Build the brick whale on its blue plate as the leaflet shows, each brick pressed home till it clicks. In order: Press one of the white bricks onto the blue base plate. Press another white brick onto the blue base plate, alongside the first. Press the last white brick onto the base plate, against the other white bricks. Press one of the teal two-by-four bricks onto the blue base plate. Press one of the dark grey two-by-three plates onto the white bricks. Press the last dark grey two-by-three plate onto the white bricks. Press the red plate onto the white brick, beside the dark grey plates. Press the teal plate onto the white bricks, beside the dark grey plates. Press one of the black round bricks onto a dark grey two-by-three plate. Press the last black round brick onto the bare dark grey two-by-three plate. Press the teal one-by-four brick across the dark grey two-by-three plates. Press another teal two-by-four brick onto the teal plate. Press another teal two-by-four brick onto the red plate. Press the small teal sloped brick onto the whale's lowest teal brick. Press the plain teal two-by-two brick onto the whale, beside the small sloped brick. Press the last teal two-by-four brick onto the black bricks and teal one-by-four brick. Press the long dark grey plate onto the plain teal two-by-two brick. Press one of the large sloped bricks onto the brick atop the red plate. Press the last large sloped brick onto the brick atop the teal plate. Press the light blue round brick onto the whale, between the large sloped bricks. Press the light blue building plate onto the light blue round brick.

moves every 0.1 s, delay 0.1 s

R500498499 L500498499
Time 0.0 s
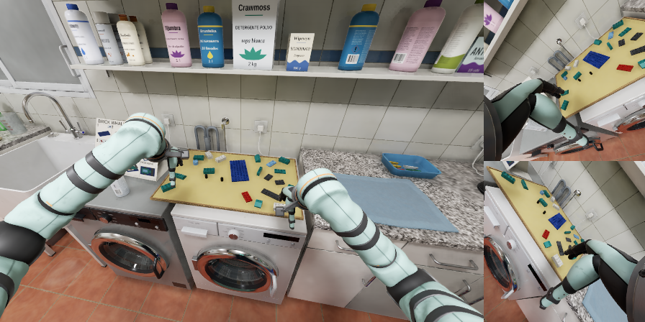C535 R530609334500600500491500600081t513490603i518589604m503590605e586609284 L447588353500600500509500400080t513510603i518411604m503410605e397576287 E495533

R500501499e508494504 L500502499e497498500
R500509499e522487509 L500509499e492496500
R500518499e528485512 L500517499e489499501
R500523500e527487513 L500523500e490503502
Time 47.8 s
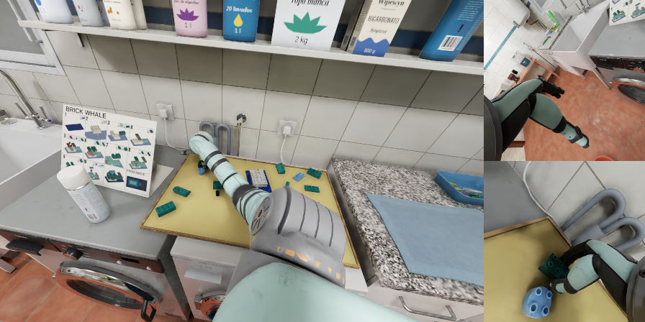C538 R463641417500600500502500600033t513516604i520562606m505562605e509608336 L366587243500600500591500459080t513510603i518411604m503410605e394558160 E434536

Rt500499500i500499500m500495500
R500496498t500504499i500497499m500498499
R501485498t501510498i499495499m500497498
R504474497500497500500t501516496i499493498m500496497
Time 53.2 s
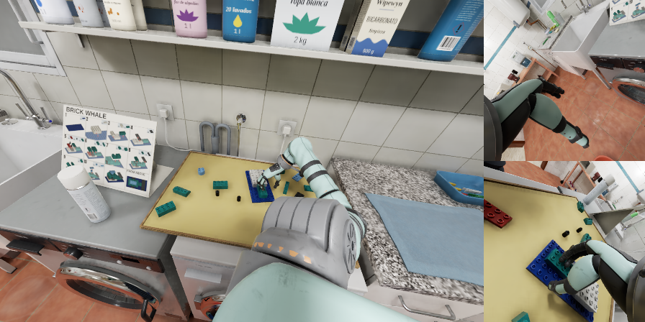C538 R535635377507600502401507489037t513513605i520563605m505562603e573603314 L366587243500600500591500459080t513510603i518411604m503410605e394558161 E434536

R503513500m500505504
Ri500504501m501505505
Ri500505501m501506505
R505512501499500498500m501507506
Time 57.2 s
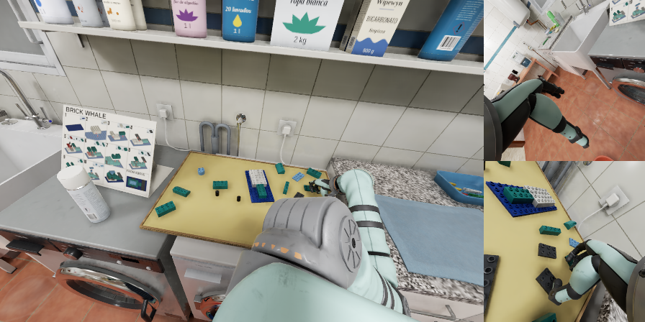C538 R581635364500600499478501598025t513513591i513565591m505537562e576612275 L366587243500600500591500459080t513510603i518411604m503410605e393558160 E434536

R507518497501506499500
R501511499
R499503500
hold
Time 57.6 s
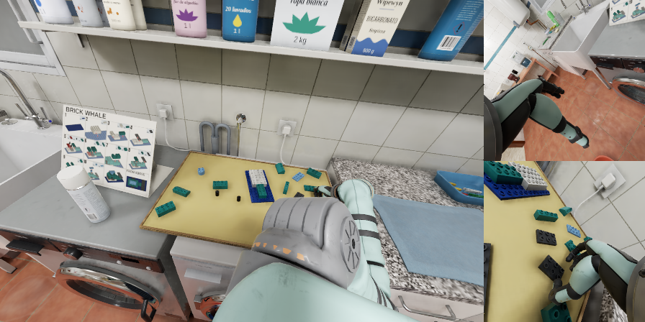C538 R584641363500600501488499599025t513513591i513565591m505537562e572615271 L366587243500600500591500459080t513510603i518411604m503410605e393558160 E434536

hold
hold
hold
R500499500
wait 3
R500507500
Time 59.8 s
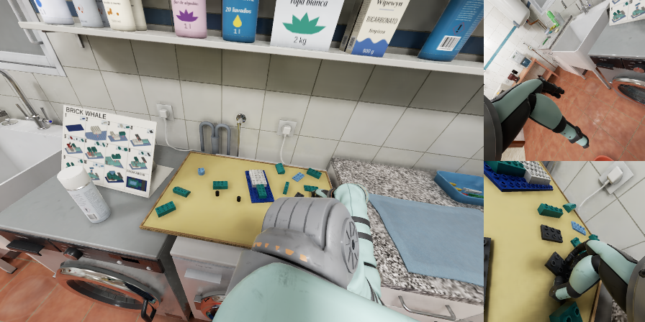C538 R583646363500600500488500599019t514518590i514562591m505537562e569618272 L366587243500600500591500459080t513510603i518411604m503410605e394559160 E434536

Rt500503500i500495500
Rt500499500i500499500
Rt500501499i500497499m500500499
R501500498t500502499m500500497
R501496499t500504499i500496499
R501492499m500500497
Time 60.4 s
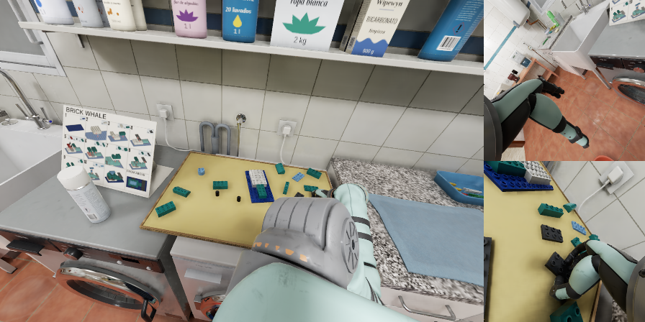C538 R583647363500600500488500599017t514518590i514560591m505537561e569618272 L366587243500600500591500459080t513510603i518411604m503410605e394559160 E434536

R501489499i500496500m500500497
R500486499
R498479501t501504499m500500497
R492474504i501496499
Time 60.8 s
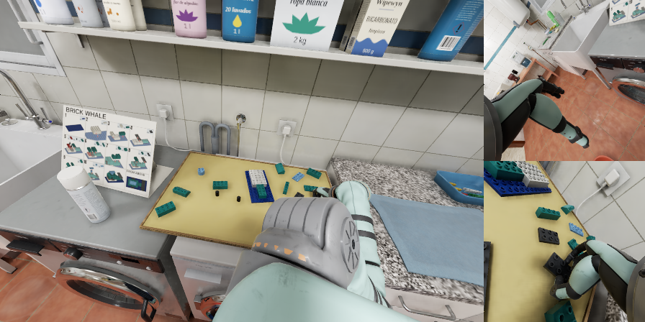C538 R583643363500600500488500599016t514519590i514559592m505537557e571616272 L366587243500600500591500459080t513510603i518411604m503410605e393558160 E434536

R475478513m500500498e503499514
R457485522e495506524
R448490527e490508530
R446493528e487509533
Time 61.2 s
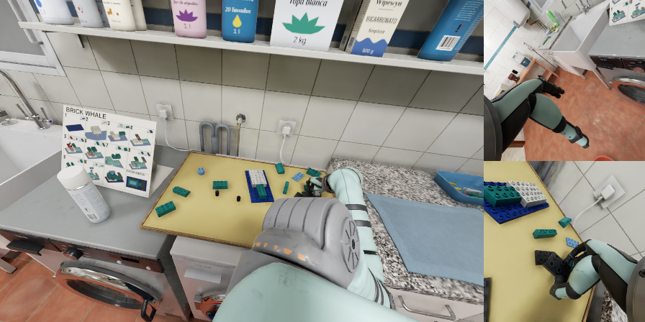C538 R573634369500600500488500599016t514519591i514559592m505537555e572615279 L366587243500600500591500459080t513510603i518411604m503410605e393558160 E434536

R447495528e483509535
R447497527500499500500e479509536
R447499527e475508535
R448501526e472508534
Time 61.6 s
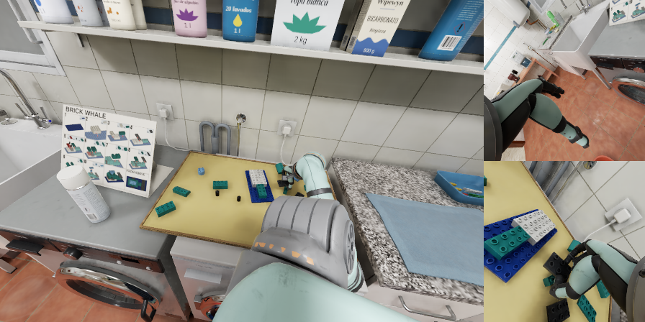C538 R549632381500600499488501599016t514519591i514559592m505537555e565619294 L366587243500600500591500459080t513510603i518411604m503410605e394558160 E434536

R451503525e471506530
R456504522501499501500e473504525
R468504516
R480504509
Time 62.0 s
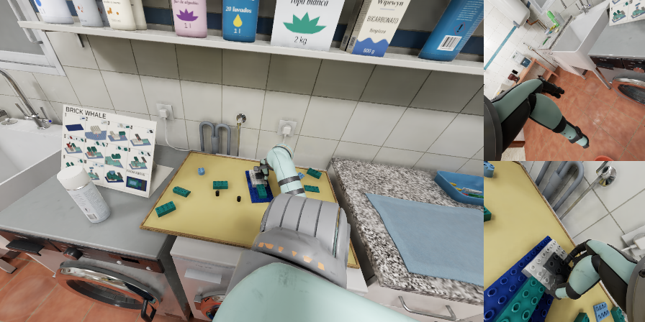C538 R527635393500600499487501599016t514519591i514559592m505537555e553621307 L366587243500600500591500459080t513510603i518411604m503410605e394558160 E434536

R491502503
hold
hold
hold
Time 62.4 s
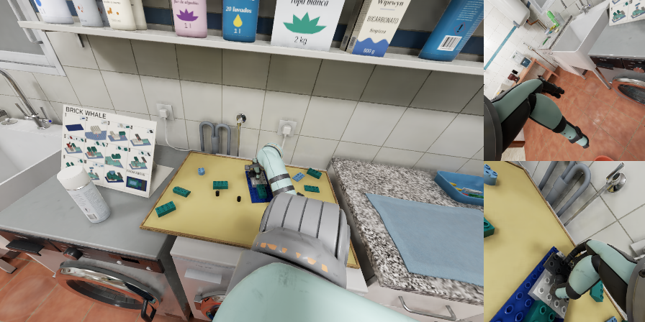C538 R522636395500600500487500599016t514519591i514559592m505537555e550622310 L366587243500600500591500459080t513510603i518411604m503410605e394558160 E434536

hold
hold
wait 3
R501500499497501500500
R500501499495501501500
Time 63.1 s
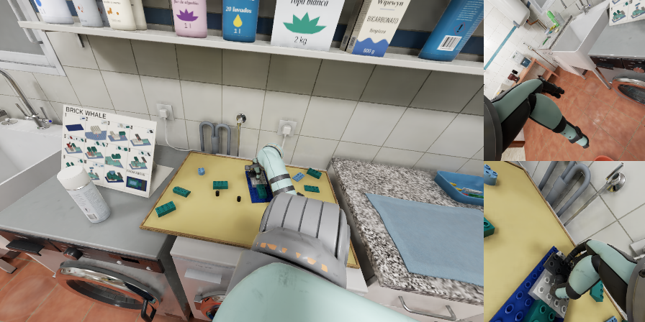C538 R522636395500600500487500599016t514519591i514559592m505537555e550622310 L366587243500600500591500459080t513510603i518411604m503410605e394558160 E434536

R499502499494502501500
R499502499494502501500
R500502499496501501500
R501501499
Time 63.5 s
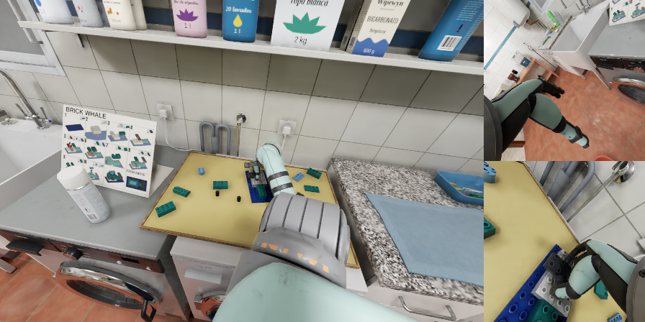C538 R521638395498600491490509599016t514519591i514559592m505537555e548621313 L366587243500600500591500459080t513510603i518411604m503410605e394558160 E434536

R501500499
R501500500
R501499500
hold
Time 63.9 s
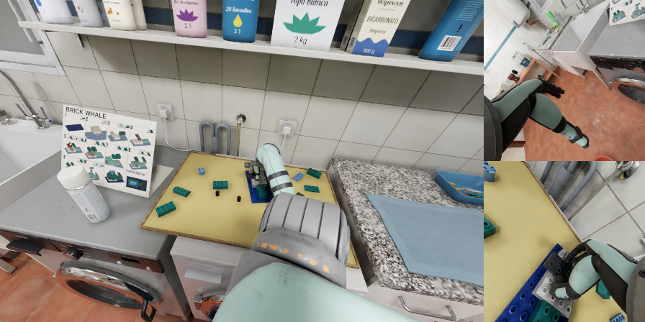C538 R522639395498599490490510599016t514519591i515559592m505537555e548621313 L366587243500600500591500459080t513510603i518411604m503410605e394558160 E434536

R501499500
hold
Rt500503499i500497499
R501498499t500501500i500499500
Rt500499500i500501500
Rt500498500
Rt500497500i500502500
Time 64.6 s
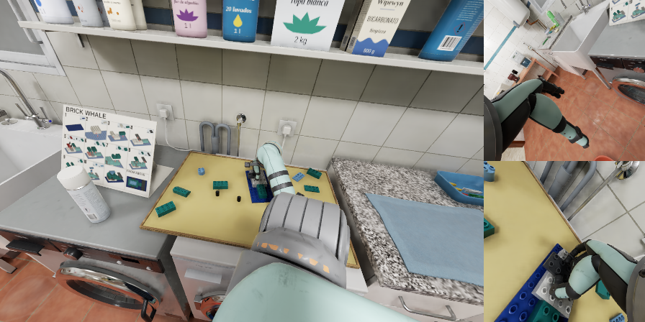C538 R522639395498599490490510599017t515519591i514559592m505537555e548621313 L366587243500600500591500459080t513510603i518411604m503410605e394558160 E434536

Rt500497500i500503500
R500497499t499495500i499507500m500500501
R500492498m500500504
R501488496t499498500m500500505
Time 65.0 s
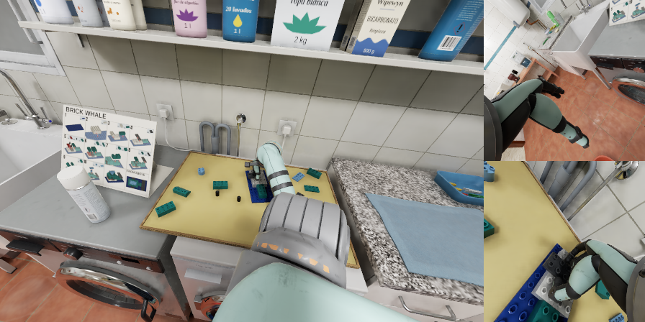C538 R522638396498599490490510599024t514514591i514564592m505537555e548621313 L366587243500600500591500459080t513510603i518411604m503410605e394558160 E434536

R501490486502500499500i499501500m500500505
R502495477503500497500i500499500m500500504
R502501481502500497500
R501505491
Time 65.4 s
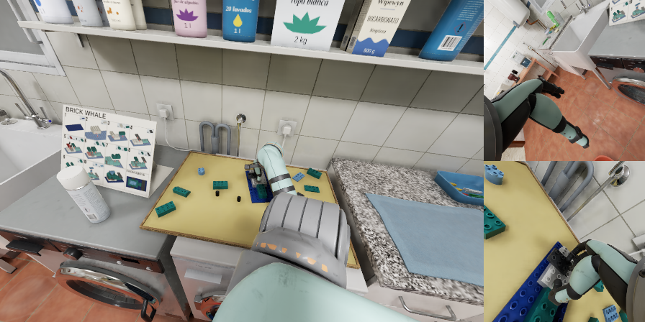C538 R522636389501600493490507599026t513513591i513566592m505537561e550622309 L366587243500600500591500459080t513510603i518411604m503410605e394558160 E434536

R500508498
R500510499
R501509499
R501508498
